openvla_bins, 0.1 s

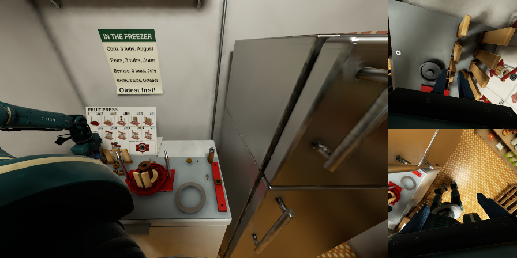R 288 46 57, -1 83 55, 77 36 -53, 110. L -465 148 619, 0 83 55, -1 -55 83, 25. Base. Head 34 34. Camera 586, 0 -83 -55

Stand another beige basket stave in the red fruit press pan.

128 128 128 128 128 128 255 128 128 128 128 128 128 0 128 128 128 128 128
